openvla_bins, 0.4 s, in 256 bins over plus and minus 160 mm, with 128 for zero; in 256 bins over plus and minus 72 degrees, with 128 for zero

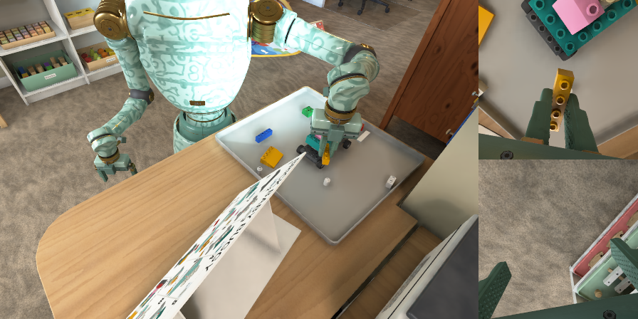R -460 74 1115, -1 67 74, 100 2 0, 110. L 232 -21 765, 0 68 73, 98 13 -12, 14. Base. Camera 1440, 1 -67 -74

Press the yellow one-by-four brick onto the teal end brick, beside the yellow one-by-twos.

128 128 128 128 128 128 255 162 70 157 128 91 88 15 128 128 128
